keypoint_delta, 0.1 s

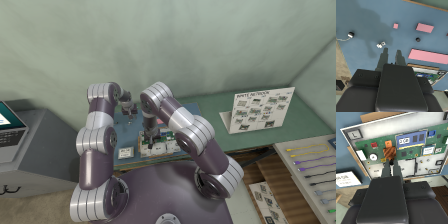R -91 800 333, 0 100 0, 99 0 16, 11. L -251 771 500, 0 100 0, 99 0 15, 24. Base. Camera 853, 0 81 58, 100 0 0

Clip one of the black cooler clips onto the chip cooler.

R499503500511500501490500498 L500500500500500500500500500 B500500500
